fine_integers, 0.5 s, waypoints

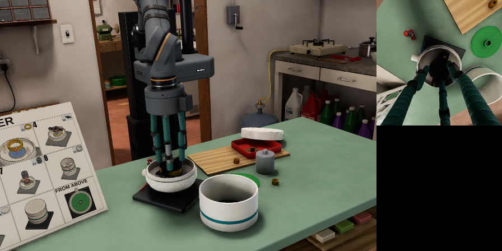R 589 -245 102, 0 0 -100, -4 100 0, 55. Camera 1381 -588 499, -84 43 -33, 47 88 -6
58889,-24492,10241,-606,31387,10,5495

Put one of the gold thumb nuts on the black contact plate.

58903,-24425,11943,-675,31386,9,5397
